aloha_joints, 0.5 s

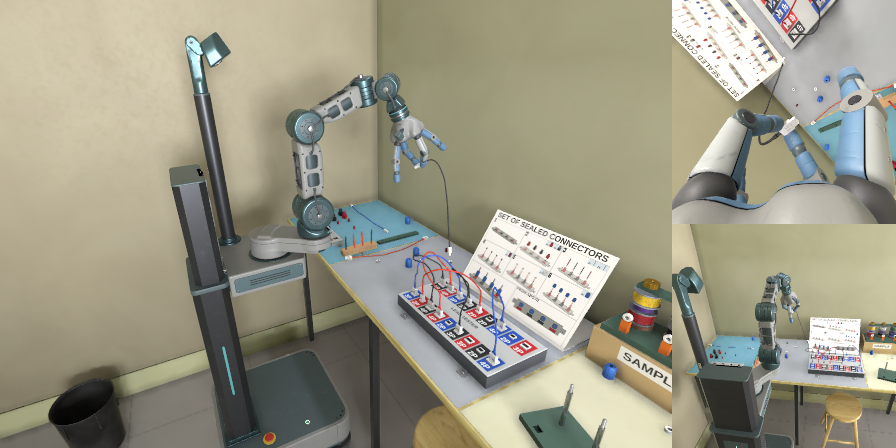R joints 37 -36 -9 86 40 77 -133, 541 -189 422, 38 -15 -91, 1 99 -15, 7, tips 0 -13 156, 97 0 156, 0 13 156, -101 0 154. Torso joints 592. Base. Camera -172 -1147 731, 36 84 -40, 91 -41 -5
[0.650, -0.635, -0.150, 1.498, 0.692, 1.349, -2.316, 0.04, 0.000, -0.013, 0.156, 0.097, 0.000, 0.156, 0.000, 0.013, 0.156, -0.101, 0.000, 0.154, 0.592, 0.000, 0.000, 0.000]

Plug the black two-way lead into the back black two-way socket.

[0.642, -0.627, -0.149, 1.497, 0.700, 1.349, -2.325, 0.00, 0.000, -0.003, 0.151, 0.097, 0.000, 0.156, 0.000, -0.003, 0.147, -0.101, 0.000, 0.155, 0.592, 0.000, 0.000, 0.000]
